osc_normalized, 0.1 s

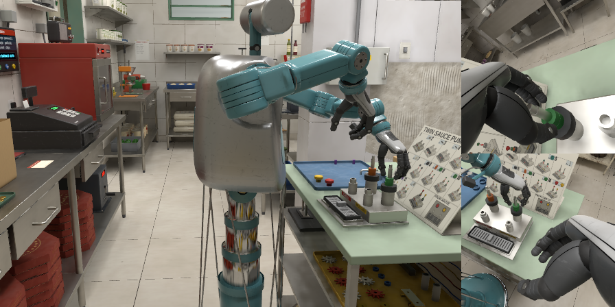R 258 -323 334, -35 43 -83, 94 13 -33, 40, tips 15 19 125, 21 74 125, 4 74 125. L 475 -122 155, -1 -1 -100, -61 79 0, 34, tips 15 -23 125, 24 -72 126, 7 -72 125. Base. Camera -53 -1414 529, 1 97 -23, 100 -1 0

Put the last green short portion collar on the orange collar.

[0.000, 0.000, 0.000, 0.000, 0.000, 0.000, 0.16, 0.000, 0.000, 0.000, 0.000, 0.000, 0.000, 0.000, 0.000, 0.000, 0.000, 0.006, 0.105, 0.000, 0.000, 0.000, 0.54, 0.000, -0.006, 0.000, 0.000, 0.009, 0.000, 0.002, 0.008, 0.000, 0.000, 0.000, 0.000]
